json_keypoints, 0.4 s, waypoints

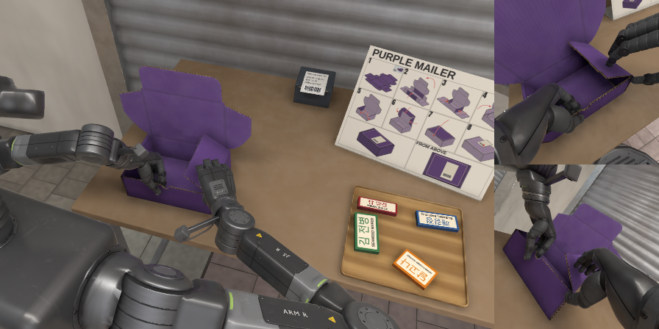R 425 -106 882, 48 38 -79, 62 48 62, 52, tips 15 14 125, 21 83 125, 4 79 125, -12 80 121, -27 82 109. L 406 21 840, -17 -31 -93, -98 7 16, 0, tips 17 -40 124, 21 -52 125, 5 -52 124, -12 -50 120, -28 -50 110. Base. Camera -135 -420 1651, 64 23 -74, 35 -94 1
{"right": {"points": [367.4, -152.3, 976.1, 403.2, -123.6, 859.6, 447.8, -88.7, 904.1], "thumb": [14.8, 13.9, 124.8], "index": [21.2, 82.5, 125.2], "middle": [3.9, 79.4, 125.3], "ring": [-12.3, 79.7, 121.5], "little": [-27.1, 81.9, 109.4]}, "left": {"points": [426.5, 58.4, 952.1, 395.9, 21.9, 841.6, 415.6, 20.5, 838.4], "thumb": [16.5, -40.1, 124.0], "index": [21.4, -52.3, 125.2], "middle": [5.0, -51.7, 124.4], "ring": [-12.0, -49.6, 120.5], "little": [-27.6, -50.3, 109.6]}, "base": [0.0, 0.0, 0.000]}

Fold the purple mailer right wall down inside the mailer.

{"right": {"points": [367.9, -151.2, 973.0, 405.6, -121.9, 857.6, 448.5, -88.9, 900.8], "thumb": [14.8, 14.7, 123.8], "index": [21.2, 78.0, 125.2], "middle": [4.0, 79.0, 125.2], "ring": [-12.2, 79.4, 121.5], "little": [-27.2, 82.0, 109.4]}, "left": {"points": [426.6, 57.9, 945.7, 394.6, 22.3, 835.2, 414.2, 20.9, 831.8], "thumb": [19.6, -76.0, 104.8], "index": [18.5, -27.4, 111.2], "middle": [5.0, -47.0, 122.3], "ring": [-11.7, -47.9, 119.7], "little": [-27.5, -50.2, 109.6]}}
